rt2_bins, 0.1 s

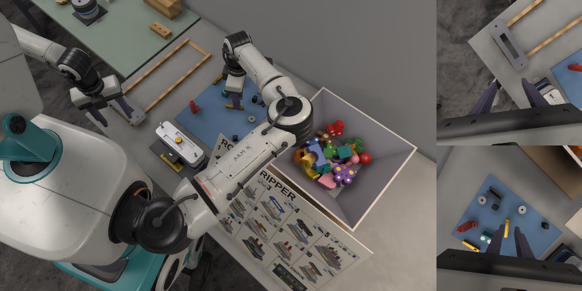R 541 -198 66, -1 0 -100, -99 -14 1, 29. L 319 140 119, 0 0 -100, 67 -74 0, 70. Base. Camera 17 -390 900, 37 21 -90, 36 -93 -7

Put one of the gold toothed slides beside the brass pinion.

0 128 128 123 128 128 128 197 128 128 128 128 128 128 116 128 128 128
